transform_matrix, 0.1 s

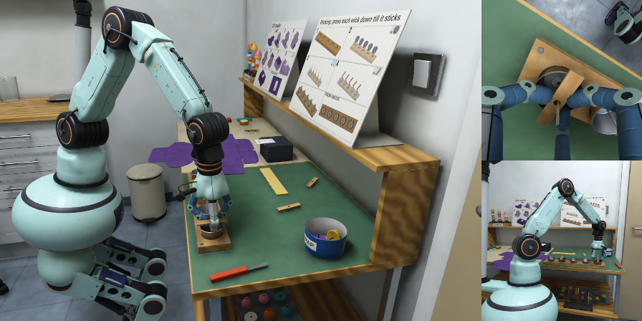R 321 -363 45, -1 1 -100, 0 100 1, 16, tips 0 -20 132, 11 8 131, -12 8 132. Base. Camera 249 -1064 503, 19 91 -38, 98 -21 -1
matrix: -1.000 0.003 -0.005 0.321 0.003 1.000 0.008 -0.363 0.005 0.008 -1.000 0.045; gripper: 0.016; thumb: 0.000 -0.020 0.132; index: 0.011 0.008 0.131; middle: -0.012 0.008 0.132
base: 0.000 0.000 0.000

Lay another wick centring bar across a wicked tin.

matrix: -1.000 0.003 -0.004 0.321 0.003 1.000 0.007 -0.363 0.004 0.007 -1.000 0.042; gripper: 0.002; thumb: 0.000 -0.016 0.131; index: 0.010 0.006 0.130; middle: -0.010 0.006 0.130
